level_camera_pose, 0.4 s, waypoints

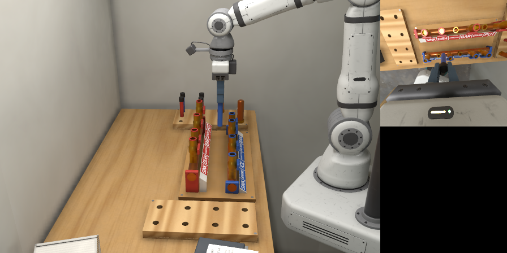R 81 473 1183, 0 100 1, 9 -1 100, 19. Base. Camera 749, -1 43 90, 100 2 0
R520618546500600501509499600019 B500500500

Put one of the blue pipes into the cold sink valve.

R528622525500600500509500600000
